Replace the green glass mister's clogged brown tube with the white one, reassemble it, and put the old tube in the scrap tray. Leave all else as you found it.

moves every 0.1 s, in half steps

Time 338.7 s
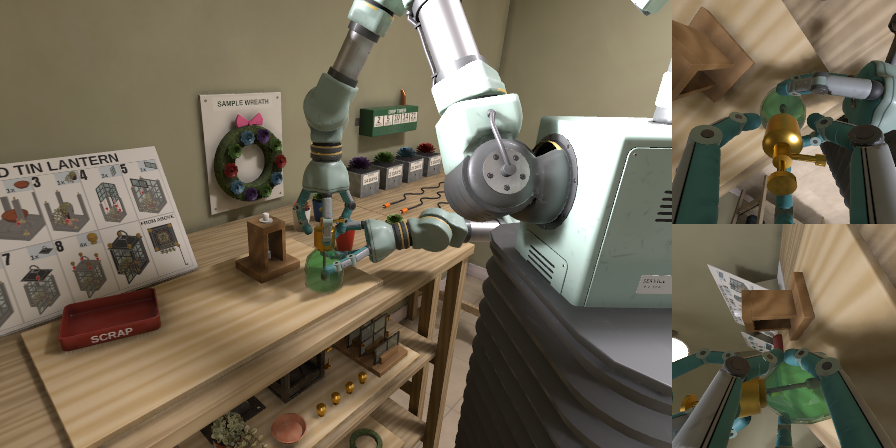C521 R496594448402521498519585451060t500492647i507504647m417549639e625580450 L496580438500600500581500558059t500538647i533481647m468481647e531459425

hold
hold
hold
hold
Rm505497504 L501498498
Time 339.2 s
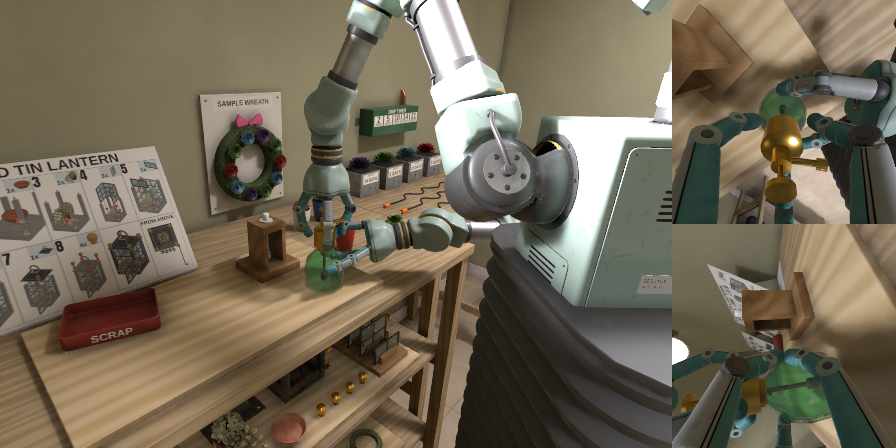C521 R497594448402521498519585450060t500492647i507504647m417549639e625580450 L496580438500600500581500558059t500538647i533481647m468481647e529460425

Rm511493506
Rm515491509
Rm516491508
Rm516491507
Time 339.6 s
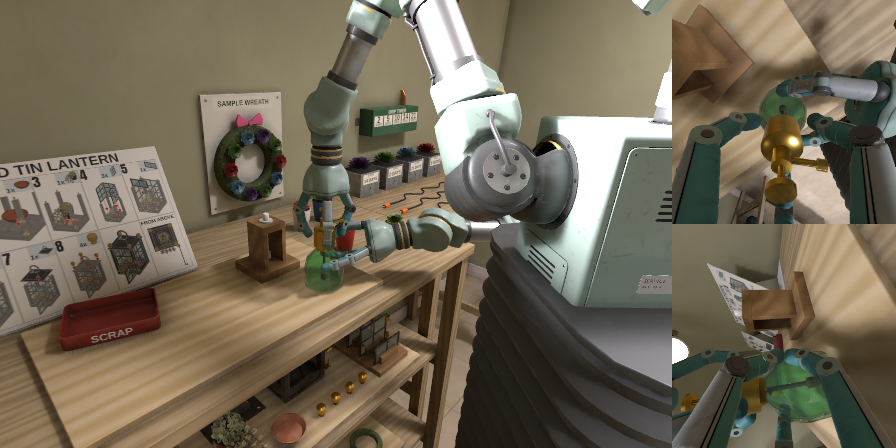C521 R497594448402521498519585451052t500492647i508504647m427542646e625580450 L496581438500600500581500558059t500538647i533481647m468481647e529460426

Rm516490506
Ri497500499m516490506
Ri494502497m516490505
Ri490504496m517491505
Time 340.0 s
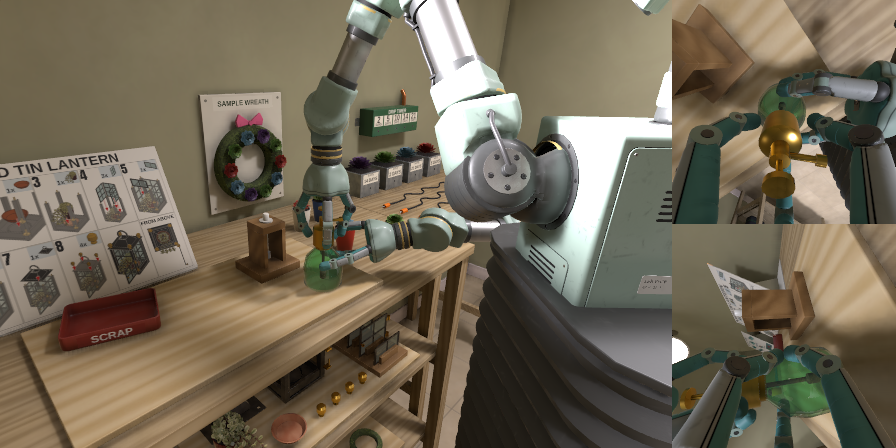C521 R497594448402521498519585451050t500491647i511502648m431539648e625580450 L496581438500600500581500558059t500538647i533481647m468481647e529460426

Ri487505495
Rt500502499i485505494
Ri483504494
hold
R503498497
Lt500495500i496502500m504502500
L499500502i496503500
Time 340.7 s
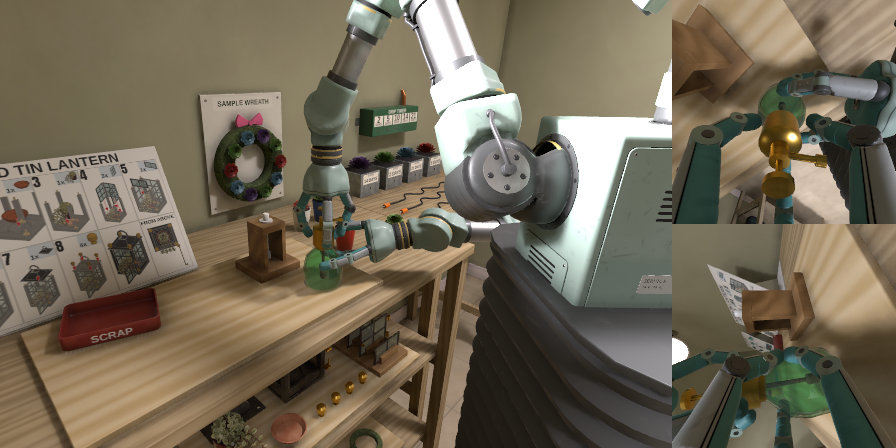C521 R497594448402521498519585451049t500492647i509503647m431539648e625580450 L496581438500600500581500558055t500535647i531482647m469482647e529460426

L495502506t500494500i496503500m505502500
L497502507t500494500i496503500m505503500
Lt500495500i495502500m504503500
Lt500494500i495502500m504503500
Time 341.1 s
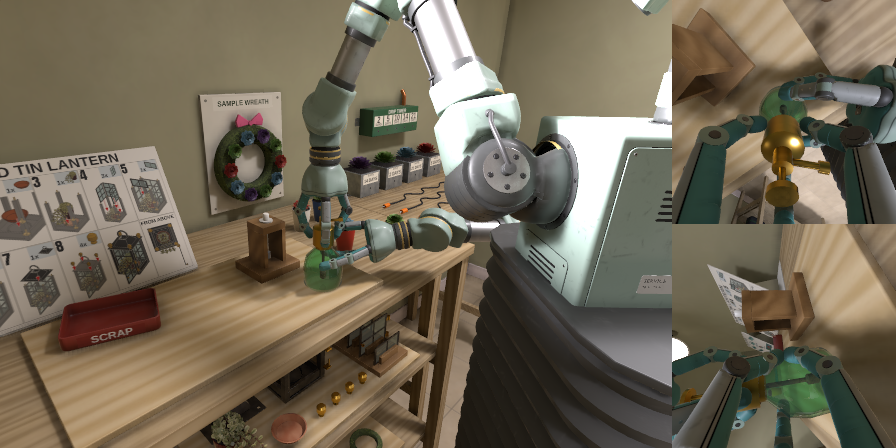C521 R497594448402521498519585450049t500492647i509502647m431539648e625580450 L495581439500600500581500558042t500528647i526485647m474485647e529461426

L501498498t500495500i495502500m502501500
Lt500495500i500501500m501500500
Lt500494498i493504497m508505497
Lt500485493i481511490m521512490
Lt500476488i470517483m531518482
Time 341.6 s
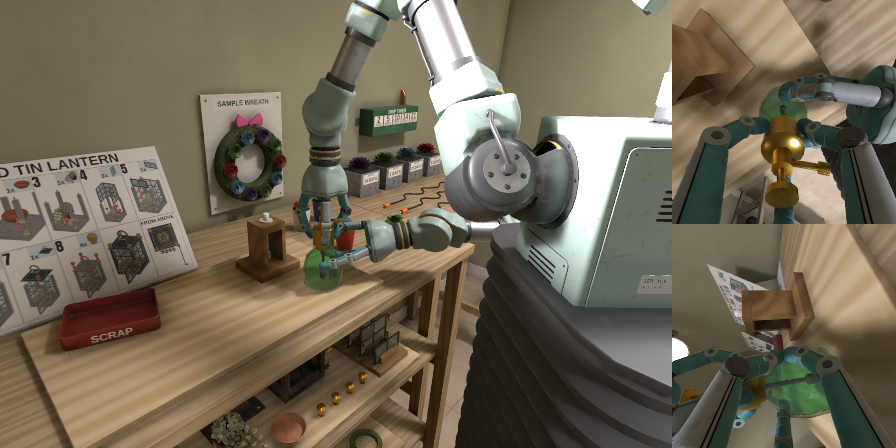C521 R496594448402521498519585451049t500492647i509502647m431539648e624580450 L495581439500600500581500558037t500525646i524487646m476486646e528461427

Lt500475487i469518481m532519480
L501496498500492500500e507506516
L503496497500454500500i470516482e525514533
L503496497500408500500
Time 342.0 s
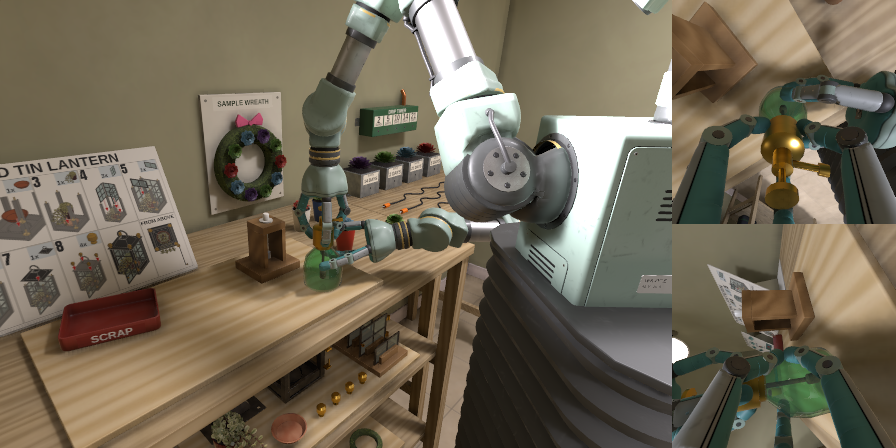C521 R496594448402521498519585451049t500492647i509503647m431539648e625580450 L495581439500600500574500567036t500524646i525489646m477485646e529461428

L503496497500372500500i469515482
L501494498500352500500i467513481m528521481
L501494498500346500500
L501496498500344500500t500478489i469511484m525520484
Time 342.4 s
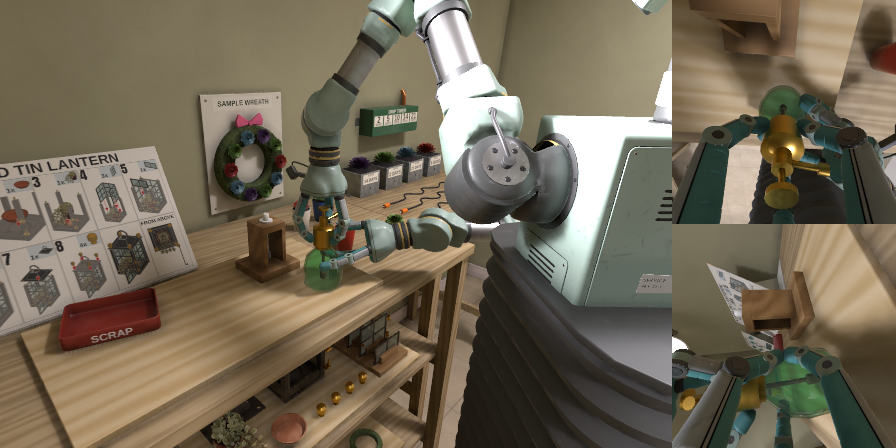C521 R497594448402521497519585451049t500492646i509503647m430539648e625580450 L495581439500600500506500600036t500524646i524488646m477486646e538466438

L501496498500344500500t500477488i469513483m528520482
L501496498500344500500t500476488i468514482m530520481
L504496498500344500500
L504494498500344500500
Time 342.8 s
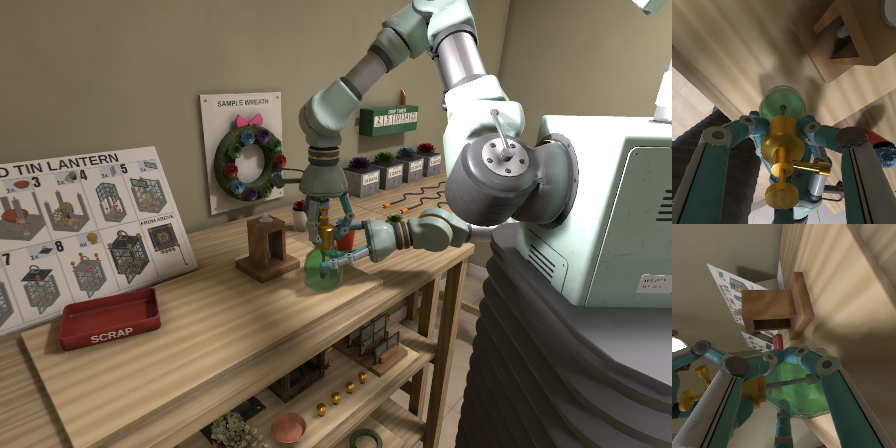C521 R497594448402521497519585450049t500492646i509503647m430539648e625580450 L495581439500600500430500571036t500524646i523487646m476486646e547476449

L504496498500344500500e543574555
L503496500500344500500
L503496500500344500500
L503496500500344500500e527574543
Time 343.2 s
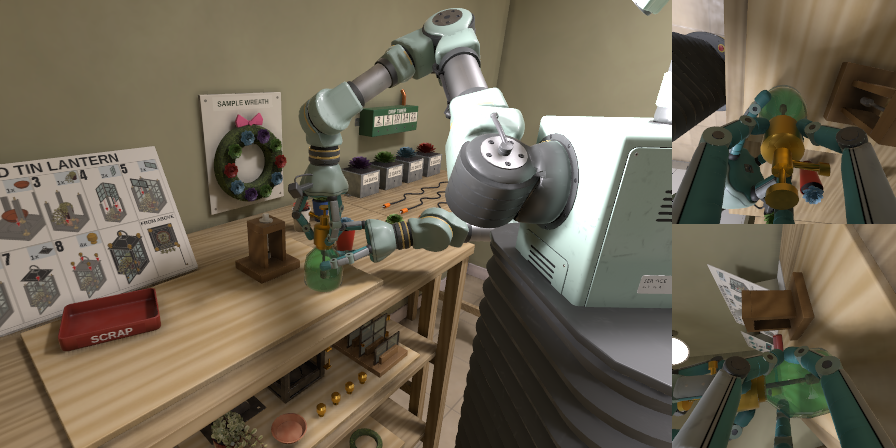C521 R497594448402521498519585450049t500492646i509503647m430539648e625580451 L495581439500600500400500495036t500524646i523487646m476486646e554488457

L503496500500344500500
L503496500500344500500
L503496500500344500500
L503496500500344500500e513574529
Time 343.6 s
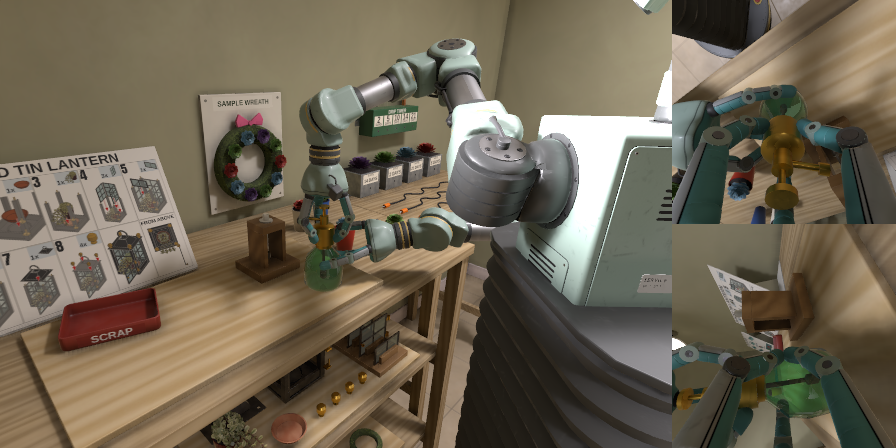C521 R497594448402521498519585450049t500492646i509503647m430538648e625580450 L495581439500600499437499422036t500524646i523487646m476486646e557500463

L501496498502344501500
L501496498503344500500
L501496498503344500500
L501496498503344500500e500574518
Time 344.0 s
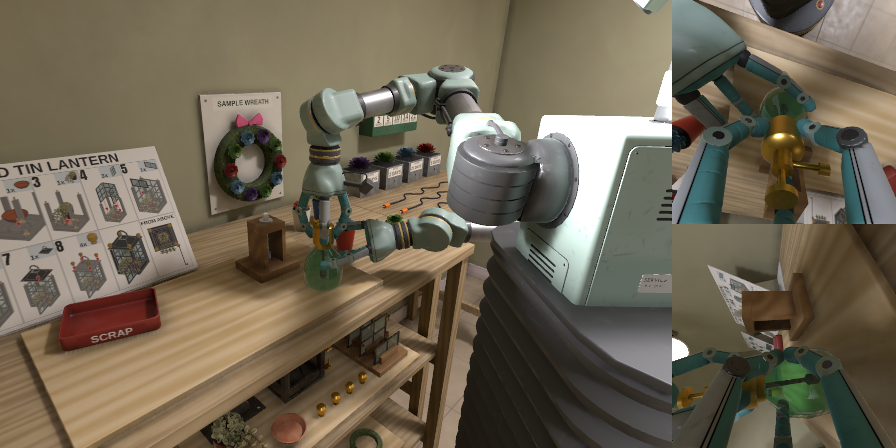C521 R497594448402521498519585450049t500492646i509503647m430538648e624580450 L495581439500600500516500401036t500524646i523487646m476487646e558511467

L501496498500344500500
L500496500500344500500
L500496500500344500500e494572511
L500496497502350501500
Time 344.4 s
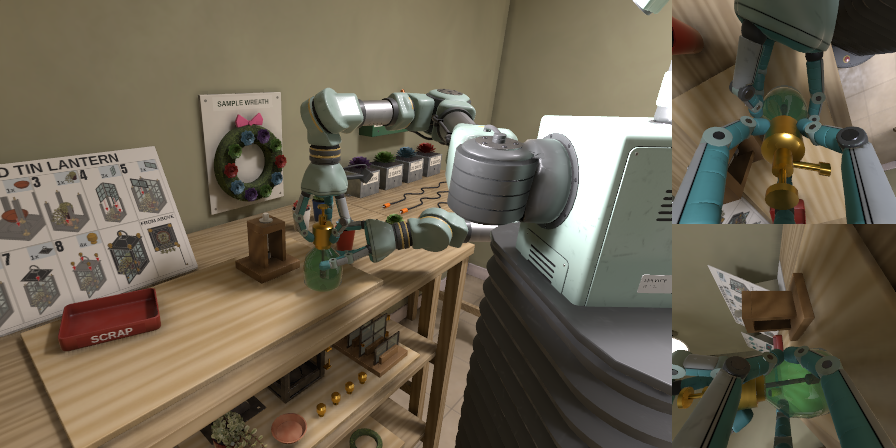C521 R496594448402521498519585450049t500492646i509502647m430538648e624580450 L495581439500600500584500446036t500525646i522487646m475487646e558523469

L500496497502390501500
L501496496500434500500
L500496497
Rt500500501i497503499 Lt500475487i470514483m532517481
